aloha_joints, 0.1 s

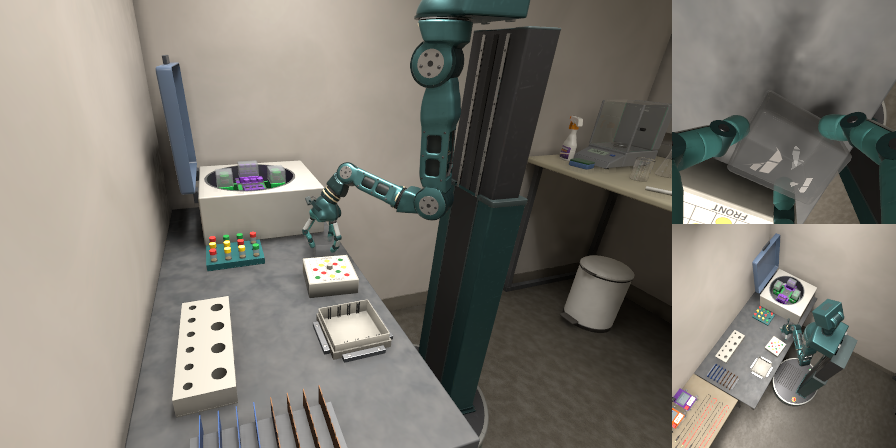R joints 46 -12 116 26 -72 139, 306 -170 51, 0 -1 -100, -99 10 0, 63, tips 0 -40 152, 35 20 152, -34 20 152. Torso joints 741. Base. Camera 568 846 610, -25 -87 -42, -96 27 3
[0.806, -0.217, 2.022, 0.449, -1.262, 2.420, 0.43, 0.000, -0.040, 0.152, 0.035, 0.020, 0.152, -0.034, 0.020, 0.152, 0.741, 0.000, 0.000, 0.000]

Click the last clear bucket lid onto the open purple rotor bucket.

[0.804, -0.180, 2.117, 0.438, -1.383, 2.471, 0.32, 0.000, -0.024, 0.147, 0.013, 0.007, 0.145, -0.013, 0.007, 0.145, 0.741, 0.000, 0.000, 0.000]
